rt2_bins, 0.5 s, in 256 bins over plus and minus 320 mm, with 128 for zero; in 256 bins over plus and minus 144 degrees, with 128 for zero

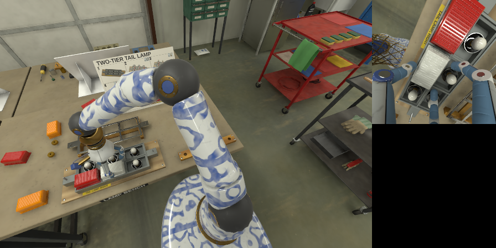R 351 363 928, -7 5 -100, 99 10 -6, 78, tips 0 -48 147, 40 23 147, -41 24 147. Base. Camera 13 132 1547, 59 -16 -79, -26 -97 0

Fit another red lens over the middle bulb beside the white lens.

0 128 128 139 128 128 128 103 128 128 128 128 128 128 128 128 128 128 128 128
